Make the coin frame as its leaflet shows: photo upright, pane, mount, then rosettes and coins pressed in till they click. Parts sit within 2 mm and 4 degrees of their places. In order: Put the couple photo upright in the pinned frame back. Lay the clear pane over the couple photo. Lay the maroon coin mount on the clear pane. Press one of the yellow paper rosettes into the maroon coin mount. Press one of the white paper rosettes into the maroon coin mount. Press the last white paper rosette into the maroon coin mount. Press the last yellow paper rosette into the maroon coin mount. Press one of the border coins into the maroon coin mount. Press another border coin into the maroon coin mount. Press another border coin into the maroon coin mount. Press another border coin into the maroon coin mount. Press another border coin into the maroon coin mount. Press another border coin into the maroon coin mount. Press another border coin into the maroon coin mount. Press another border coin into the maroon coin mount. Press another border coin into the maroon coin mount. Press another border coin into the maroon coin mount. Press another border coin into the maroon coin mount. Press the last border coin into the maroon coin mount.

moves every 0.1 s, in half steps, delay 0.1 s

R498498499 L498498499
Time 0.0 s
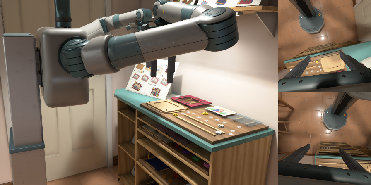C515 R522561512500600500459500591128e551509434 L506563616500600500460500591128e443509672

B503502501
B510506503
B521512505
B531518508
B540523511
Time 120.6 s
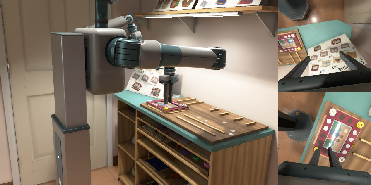C515 R548621630500600501572500570030e588544558 L503562728526595514452500588128e405525727

R608498401e533488375
R608498401e526488376
R609500399e518490377
R609498399
R609498399
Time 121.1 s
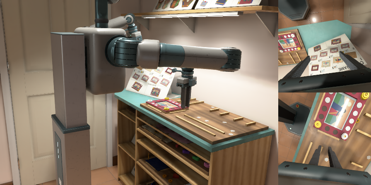C515 R570621610500600501572500570030e595542532 L502562729526595514452500588128e405525727

R608500401
R604502406
R586522422
R560540443
R534548467
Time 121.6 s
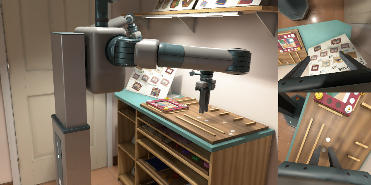C515 R591623592499600501572500570030e595541509 L502562728526595514452500588128e404525727

R515542485
R505526493
hold
hold
hold
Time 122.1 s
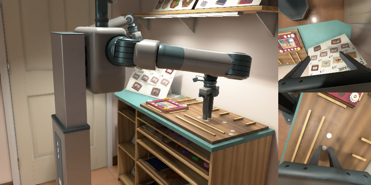C515 R594630589500600500572500570030e595545506 L502562729526596514452500588128e404525727

R500510496
R499520493
R499522493
R499516493
R500508496
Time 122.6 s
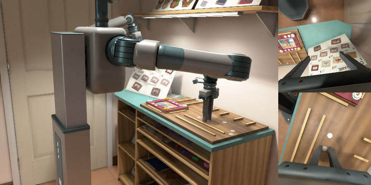C515 R594633589500600500572500570030e595546505 L502562729526596514452500588128e404525727

hold
R499502497
R499502497500500500497
hold
R499502497500500500497
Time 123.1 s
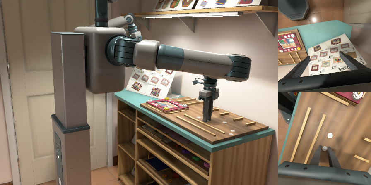C515 R594633589500600500572500570027e595547505 L502562729526595514452500588128e404525727

hold
R499502497500500500497
hold
R499502497500500500497
hold
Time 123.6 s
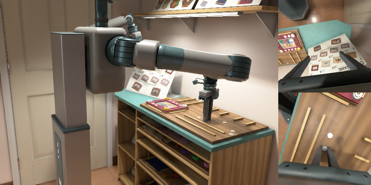C515 R594633589500600500572500570021e595547505 L502562729526595514452500588128e404525727

R499492497
R499472497
R489448506
R472428520
R446432540
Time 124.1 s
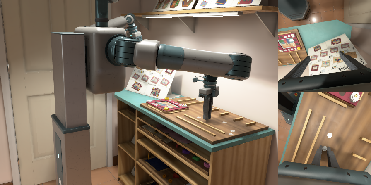C515 R593628589500600500572500570021e595545505 L503562729526596514452500588128e404525727

R423454562
R405480574
R396494584e502504606
R394498583e498504610
R394498585e492504619
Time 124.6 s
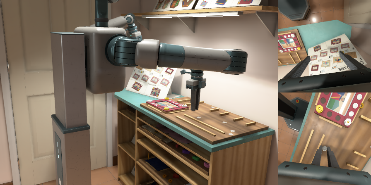C515 R577621603500600500572500570021e596542518 L502562729526596514452500588128e404525727

R392498584
R394498585
R394498585
R394498583
R394500583
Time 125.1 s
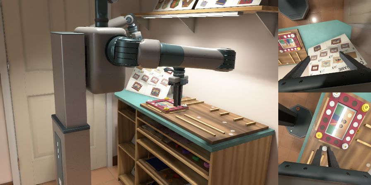C515 R555621621500600500572500570021e593543542 L502562729526596514452500588128e405525727

R394500583
R402506575
R418514563
R443524541
R469528521
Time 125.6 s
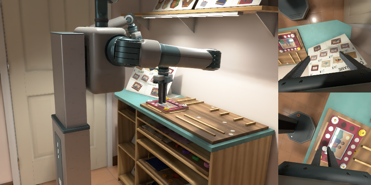C515 R536623636500600499572500570021e585546566 L502562729526596514452500588128e405525727

R488524508
hold
hold
hold
hold
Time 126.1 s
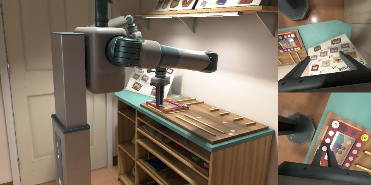C515 R533627638500600500572500570021e582550569 L503562729526596514452500588128e405525727

R499504497500500500492
R500508496
R500510496
R500508496500500500510
R499504497500500500505
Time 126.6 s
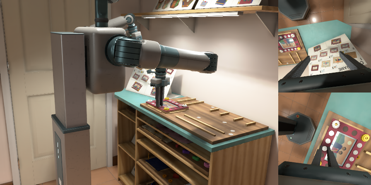C515 R533628638500600500572500570023e582550569 L502562729526596514452500588128e405525727

R499500497
R499494497
R499490497
R499488497
hold
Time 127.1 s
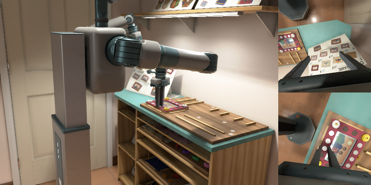C515 R533628638500600500572500570026e582551569 L502562729526596514452500588128e405525727

hold
hold
R501498498501500498481
hold
R499498497
hold
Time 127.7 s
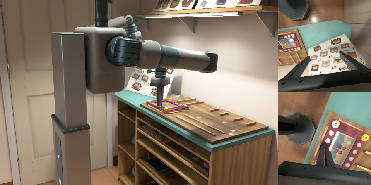C515 R533627638500600500572500570003e582550570 L502562729526596514452500588128e405525727

R499506497
R499520497
R499528497
hold
hold
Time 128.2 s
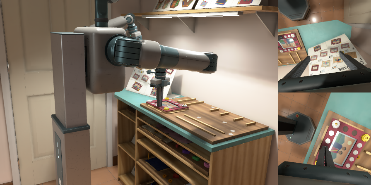C515 R533629638501600500572499570003e582551570 L502562729526595514452500588128e405525727

hold
hold
hold
R500496496
R504474491
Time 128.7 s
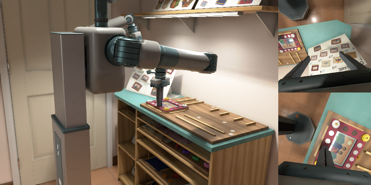C515 R533629638501600500572499570003e582551570 L502562728526595514452500588128e405525727

R523456466
R549448438500498500500e537458435
R570460408
R584478392499496502527
R591492387
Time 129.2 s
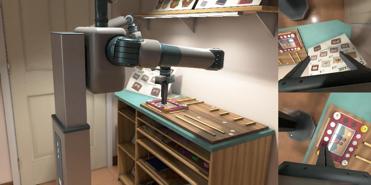C515 R541622629501600500571499570004e587546561 L502562729526595514452500588128e405525727

R593498386
R593498386500498500500
R591498385500496500500
R591498385e515486356
R591498385498496499500e507484359
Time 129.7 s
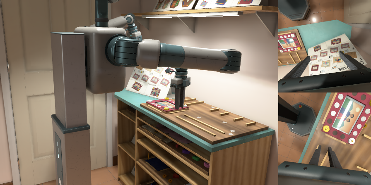C515 R561621606500600500569500572030e595544531 L502562729526596514452500588128e405525727

R591498385e499484362
R594498384498498499500e491486365
R594500384498498499500e485486369
R594498384500496500500
R591498385
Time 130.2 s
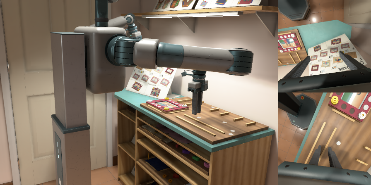C515 R580621583500600500568500573030e595540502 L502562729526596514452500588128e404525727

R591498385
R591498385498498499500
R593498386498498499500
R593498386498496499500e464488412
R589502390
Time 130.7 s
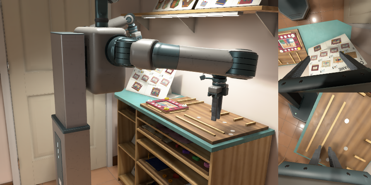C515 R599621560500600500566500575030e588539478 L502562728526595514452500588128e404525727

R571520411
R549542436
R527550464
R512542481
R502524494501500498500
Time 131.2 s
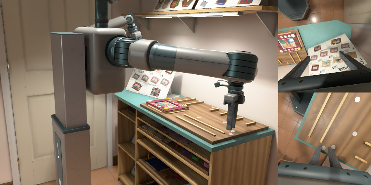C515 R612627545499600500565501576030e583540467 L503562728526595514452500588128e405525727

R499510497
hold
hold
hold
hold
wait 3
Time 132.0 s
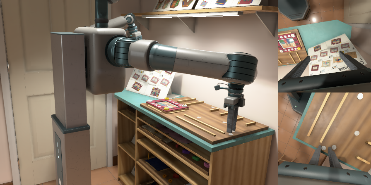C515 R612629545500600500565500576030e583541467 L503562728526596514452500588128e405525727

R499500502
hold
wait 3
R498498490
R498498484
hold
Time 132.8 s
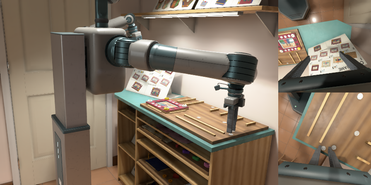C515 R612630544500600500565500576030e583541467 L503562728526596514452500588128e405525727

hold
hold
hold
R499510497
R499520497500498500500
R499524497
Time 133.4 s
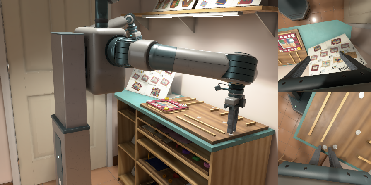C515 R612630543500600500565500576030e582541466 L503562728526596514452500588128e405525727

R498516499
R498508499
hold
R498502499500500500497
hold
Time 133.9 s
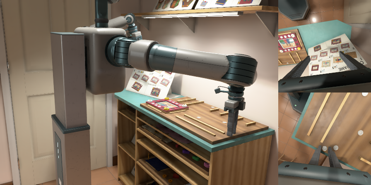C515 R612633543500600500565500576030e582543466 L503562728526595514452500588128e405525727

R499502497500500500497
hold
R499502497500500500497
hold
R499502497500500500497
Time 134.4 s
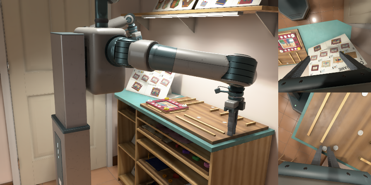C515 R612633543500600500565500576022e582543466 L502562729526596514452500588128e405525727

hold
R498490499
R498470499
R490446509
R475428526
R454434552500502500500e518472529
R432456577
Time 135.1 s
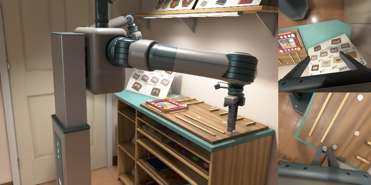C515 R611627544500600500565500576021e582540466 L503562728526596514452500588128e405525727

R418480593498504499500
R412494602
R409500604500504500500
R407500604
R407500604e534506607
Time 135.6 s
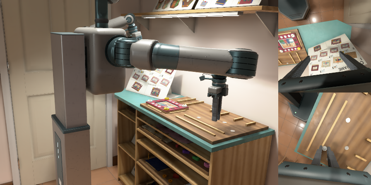C515 R595621563501600499566500575021e589539479 L503562729526596514452500588128e405525727

R407498604501502503500
R409498604502504501500
R409500604
R409500604
R407500604500502500500e510514633
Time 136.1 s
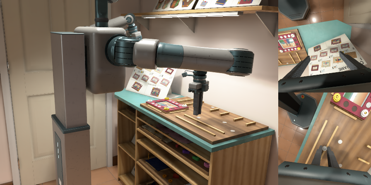C515 R577621584501600499568500573021e595541503 L502562729526596514452500588128e405525727

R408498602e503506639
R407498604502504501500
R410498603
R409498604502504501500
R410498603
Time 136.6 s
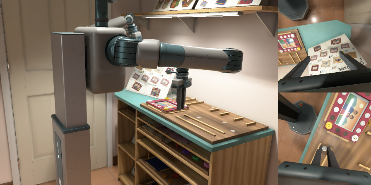C515 R558622606501600499570500572021e595543531 L502562729526596514452500588128e404525727

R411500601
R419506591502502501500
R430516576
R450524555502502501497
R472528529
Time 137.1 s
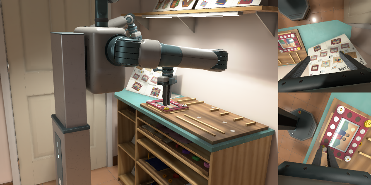C515 R541623626500600499571500571019e589546557 L502562729526596514452500588128e405525727

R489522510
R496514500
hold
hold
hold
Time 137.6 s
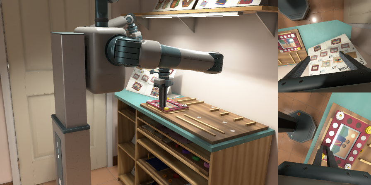C515 R537627630500600500571500570016e586550561 L503562729526596514452500588128e405525727

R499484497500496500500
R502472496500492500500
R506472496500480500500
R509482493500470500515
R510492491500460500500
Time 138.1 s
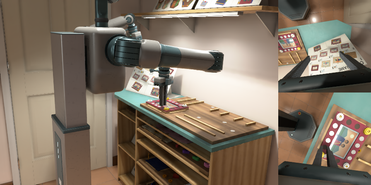C515 R538624630500600500568500573016e587548561 L502562729526596514452500588128e405525727

R512496492500456500500
R512498492500454500500
R512498492500454500500
R512498492500454500500
R512498492500454500500
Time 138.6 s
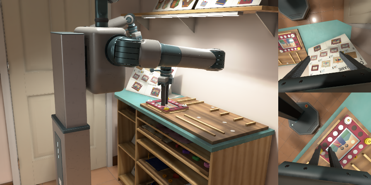C515 R540623629500600500543500590031e588546560 L502562729526596514452500588128e405525727

R512500492500454500500
R512500492500454500500
R512500492502454501500
R512498492502454501500
R512498492500454500500
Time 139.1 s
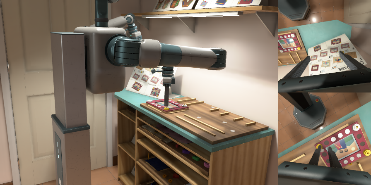C515 R543623628500600500511500599031e588544557 L502562729526596514452500588128e405525727

R512498492500454500500
R512498492500454500500
R512498492500454500500
R512498492500456500500
R512498492500456500500
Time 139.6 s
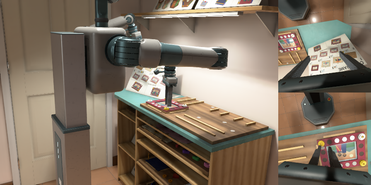C515 R546623627500600500478500598031e589543555 L502562729526595514452500588128e405525727

R510498491500462500500
R509498493500466500500
R507502494500476500500
R503506497500484500500
hold
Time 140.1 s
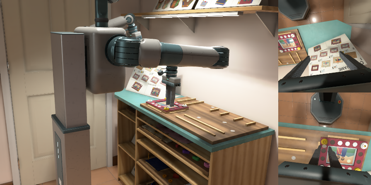C515 R548623626500600500453500588031e590542554 L502562729526595514452500588128e405525727

hold
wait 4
R498498495
hold
hold
R500498496
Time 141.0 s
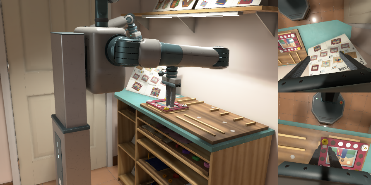C515 R548624626500600500450500587031e590543554 L502562729526596514452500588128e405525727

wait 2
R501502498
R501508498
R501512498
R501514498
R501512498
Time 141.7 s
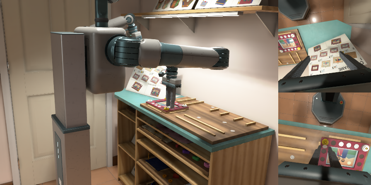C515 R548625626500600499451500587031e590544553 L502562729526595514452500588128e405525727

R499510497
hold
R499502497
hold
R499500497503500499497
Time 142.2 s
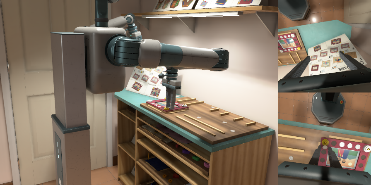C515 R548628626500600500451500587031e590545553 L502562729526596514452500588128e405525727

hold
R499498497500500500497
hold
R499498497500500500497
hold
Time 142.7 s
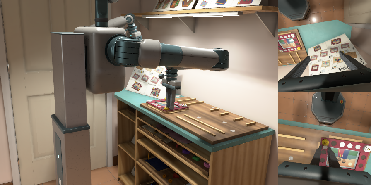C515 R548628626500600500451500587025e590545553 L502562729526595514452500588128e405525727

R499498497500500500497
R500498496500500500500
R499496497
R499482497500502500500
R498468499500508500500e500478504
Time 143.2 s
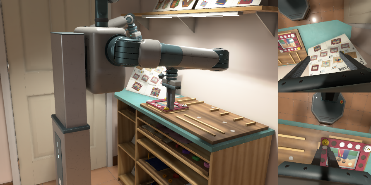C515 R548627626500600500451500587021e590545553 L502562729526596514452500588128e405525727

R494468499500520500500e499480506
R491480500500532500500e499486506
R489492500500542500500e496502509
R488498502500546500500e497508507
R488498502500548500500e497510507
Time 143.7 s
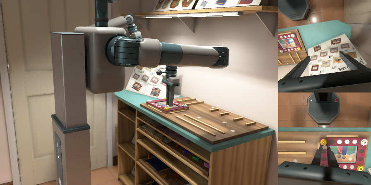C515 R547623626500600500467500595021e590542554 L502562729526595514452500588128e405525727

R488500502500548500500e496510509
R488498502500548500500e496508509
R488498502500548500500e496508509
R489498500501548498500e496508509
R489498500503548499500e498506506
